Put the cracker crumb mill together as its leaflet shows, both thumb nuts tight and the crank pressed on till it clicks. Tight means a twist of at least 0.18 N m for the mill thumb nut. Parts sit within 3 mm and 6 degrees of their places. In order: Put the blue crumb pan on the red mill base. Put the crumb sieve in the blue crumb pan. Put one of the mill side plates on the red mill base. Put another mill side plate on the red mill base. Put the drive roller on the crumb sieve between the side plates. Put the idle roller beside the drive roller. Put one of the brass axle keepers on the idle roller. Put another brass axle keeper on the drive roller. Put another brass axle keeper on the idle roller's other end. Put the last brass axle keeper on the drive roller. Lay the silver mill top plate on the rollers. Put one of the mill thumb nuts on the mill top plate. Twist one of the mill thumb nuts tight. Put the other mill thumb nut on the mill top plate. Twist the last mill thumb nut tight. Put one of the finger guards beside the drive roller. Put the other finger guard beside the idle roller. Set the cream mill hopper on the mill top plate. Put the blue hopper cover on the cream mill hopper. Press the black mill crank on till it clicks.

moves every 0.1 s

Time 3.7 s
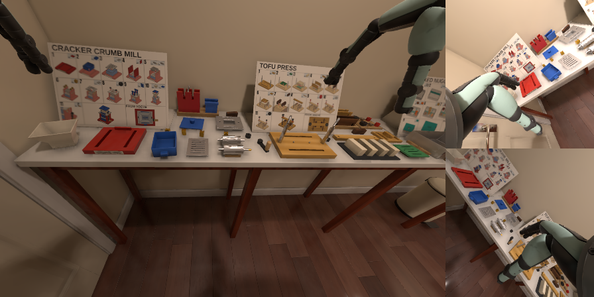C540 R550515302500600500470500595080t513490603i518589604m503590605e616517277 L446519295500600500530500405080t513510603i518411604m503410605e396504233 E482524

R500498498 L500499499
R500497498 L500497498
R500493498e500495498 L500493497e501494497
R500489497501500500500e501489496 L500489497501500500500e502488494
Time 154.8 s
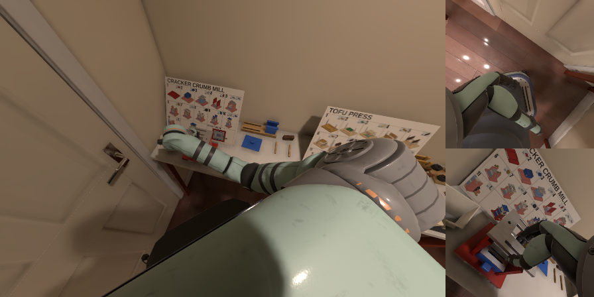C557 R468644349505600502527497596028t513520604i518560605m504561605e527617296 L437738245534551579525414544080t513510603i518411604m503410605e441626200 E471557

R501501500
R501500499
R501499499
hold
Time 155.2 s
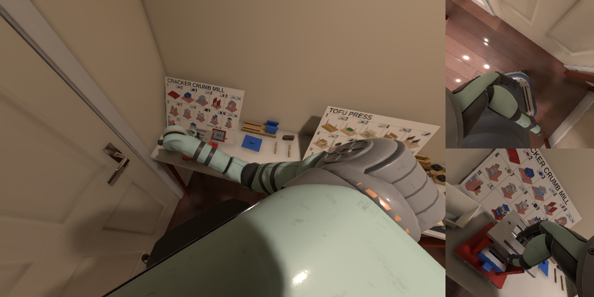C557 R468645349505600502527497596027t514520604i518560605m504560605e528617296 L437738245534551579525414544080t513510603i518411604m503410605e441626200 E471557

hold
R501498500500499502500
R502498500500499504500
R502498499501499505500
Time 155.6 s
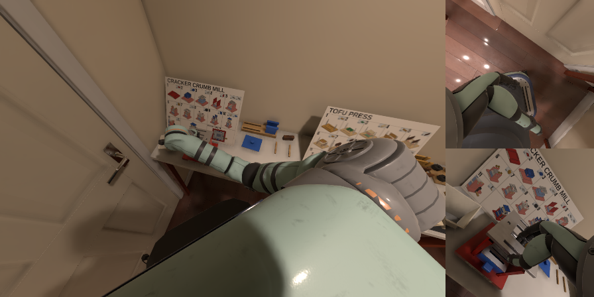C557 R469645349502600502526498596027t514520604i518560605m504560605e529617297 L437738245534551579525414544080t513510603i518411604m503410605e441626200 E471557

R502498500501499504500
hold
R501498499t502532487m500487495
hold
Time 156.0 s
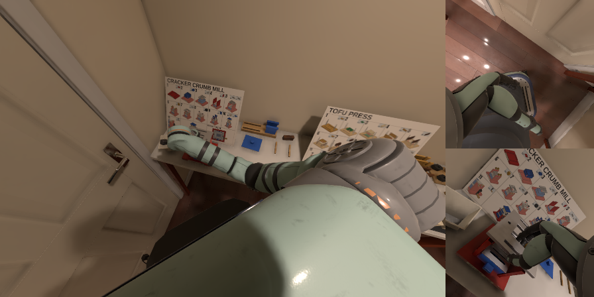C557 R469645349499600502525498597027t514520604i518560605m504560605e531618297 L437738245534551579525414544080t513510603i518411604m503410605e441626200 E471557

hold
hold
R501501499500499499500
R501505499500498499500
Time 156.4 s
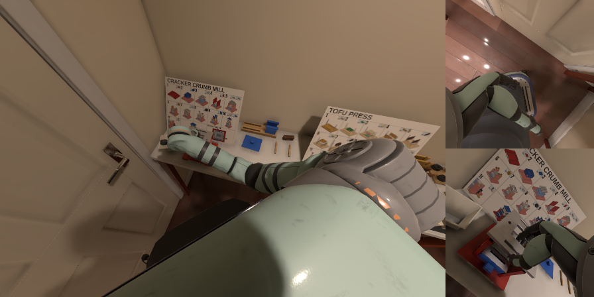C557 R469646349499600502525498597027t514520604i518560605m504560605e531618297 L437738245534551579525414544080t513510603i518411604m503410605e441626200 E471557

R501505499501498499500
R501503500t501525492i499483495m500490497
R501501500500500500500t500509498i500494499m500497499
Rt500499500i500501500m500501500
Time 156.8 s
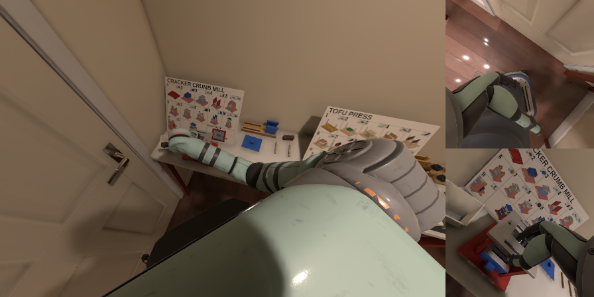C557 R469648349500600503523497597028t513519604i518560605m504560605e532618297 L437738245534551579525414544080t513510603i518411604m503410605e441626200 E471557

Rt500499500i500501500m500501500
Rt500499500i500502500m500502500
Rt500498500i500502500m500502500
Rt500494500i500505500m500506500
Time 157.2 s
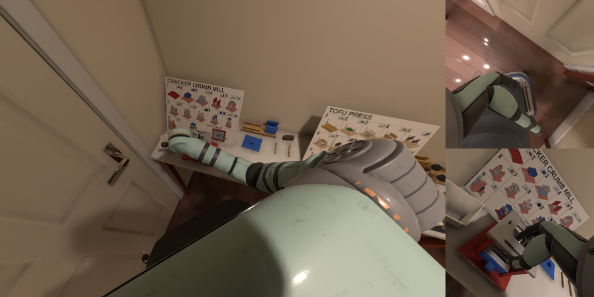C557 R469648349500600503523497597034t513516604i518563606m504563605e532618297 L437738245534551579525414544080t513510603i518411604m503410605e441626201 E471557

Rt500493500i500505500
Rt499496500i500503500m500503500
Ri499500500m500499500
hold
Rt500501500i500499500m500499500
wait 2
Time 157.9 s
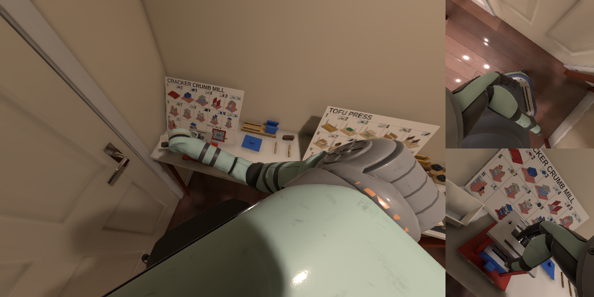C557 R469648349500600503523497597041t513512604i518566606m504566605e532618297 L437738245534551579525414544080t513510603i518411604m503410605e441626200 E471557

R500493499
R501486499t500503500i500498500m500498500
R507481498t500505500i500496500e501501498
R516479497t500502500i500498500e506503495
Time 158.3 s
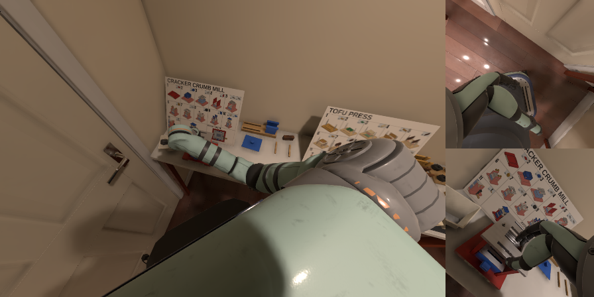C557 R471642348500600503523497597036t513515604i518564606m504565605e532618297 L437738245534551579525414544080t513510603i518411604m503410605e441626201 E471557

R531484495500501500500t500506499i500496499m500498499e517508489
R544493492499502500500t500499500i500501500m500499500e528512484
R551500492500503500500i500501500e536512483
R553504492500503499500e541510483
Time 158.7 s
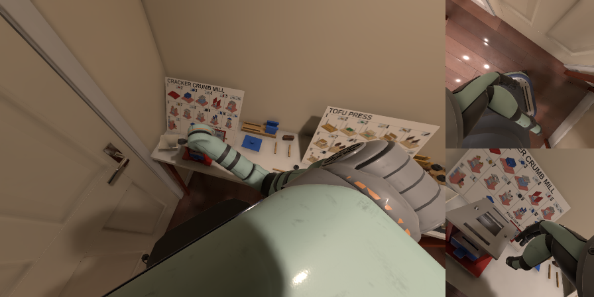C557 R490640345499600503526498596035t513516604i518564605m504564605e544623290 L437738245534551579525414544080t513510603i518411604m503410605e441626201 E471557

R553506492499502499500e544507484
R553508493499502499500e546503484
R552510493499502499500e548499484
R552510494500502499500e550494485
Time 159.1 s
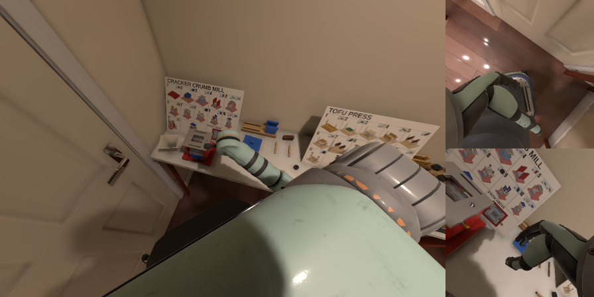C557 R513644342500600502529498596036t513515604i518564605m504564605e564624284 L437738245534551579525414544080t513510603i518411604m503410605e441626201 E471557

R552510494500502499500e551490485
R552510494499502500500e551485485
R551511494499502500500e551480485
R551511494e550476485
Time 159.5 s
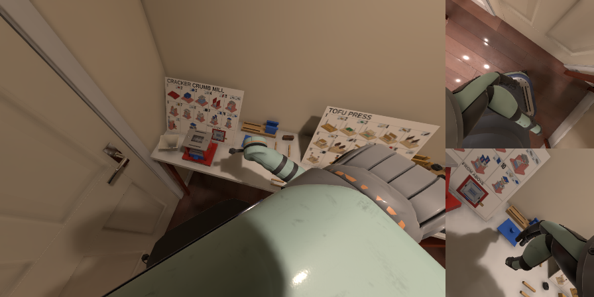C557 R536649340500600501531499595036t513515604i518564605m504564605e587617277 L437738245534551579525414544080t513510603i518411604m503410605e441626201 E471557

R551511495500502499500e548471485
R551511495e544468485
R550510495499501500500e540465485
R550511495499502500500e536464486
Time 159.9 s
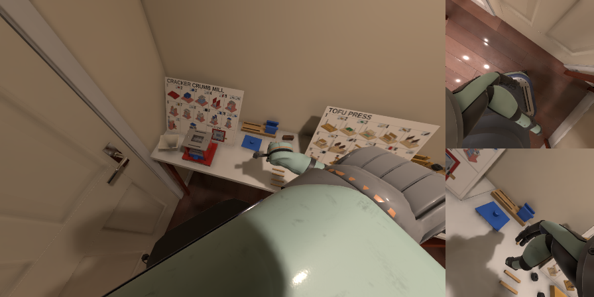C557 R558654338500600500533500594036t513515604i518564605m504564605e607603270 L437738245534551579525414544080t513510603i518411604m503410605e440626201 E471557

R551512495
R550512496500501500500
R550512496500501500500
R549512496e516470491
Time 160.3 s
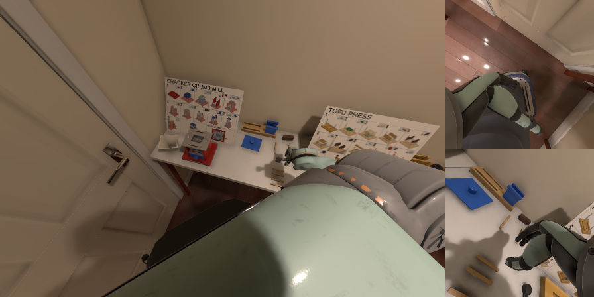C557 R581660336500600500535500594036t513515604i518564605m504564605e619588265 L437738245534551579525414544080t513510603i518411604m503410605e440626201 E471557

R544513496500501500500e512476494
R537513497
R525511498
R513509499500501499500
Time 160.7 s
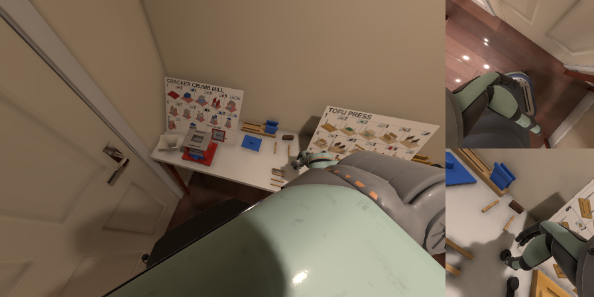C557 R596666335499600500536500593036t513515604i518564605m504564605e623580262 L437738245534551579525414544080t513510603i518411604m503410605e440626201 E471557

R504505500
R500500500
hold
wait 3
R498498501
